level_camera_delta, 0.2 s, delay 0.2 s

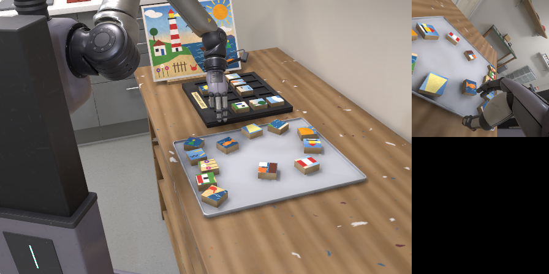R 16 530 1034, 0 100 1, -2 1 -100, 51, tips 13 7 104, 20 71 106, 5 71 106, -8 34 55. Base. Camera 610, -3 51 86, 100 5 0

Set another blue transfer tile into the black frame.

R474500379499583501501t500500500i500500500m500500500r500500499
